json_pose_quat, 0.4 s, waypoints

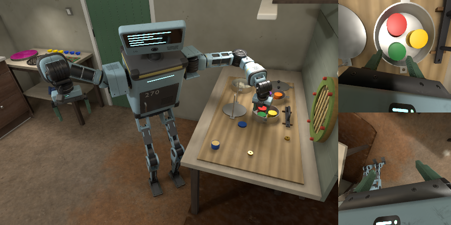R 378 -485 428, 0 0 -100, 0 -100 0, 110. L 390 589 89, -13 21 -97, 85 52 0, 66. Base. Camera 1280 -378 973, -76 28 -58, 39 92 -7
{"right": {"position": [0.378, -0.485, 0.428], "rotation": [0.000, -1.000, 0.000, 0.000], "gripper": 0.110}, "left": {"position": [0.390, 0.589, 0.089], "rotation": [0.109, -0.485, -0.866, -0.063], "gripper": 0.066}, "base": [0.000, 0.000, 0.000]}

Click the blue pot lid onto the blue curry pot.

{"right": {"position": [0.379, -0.485, 0.428]}, "left": {"position": [0.385, 0.509, 0.089], "rotation": [0.124, -0.275, -0.953, -0.039], "gripper": 0.078}}
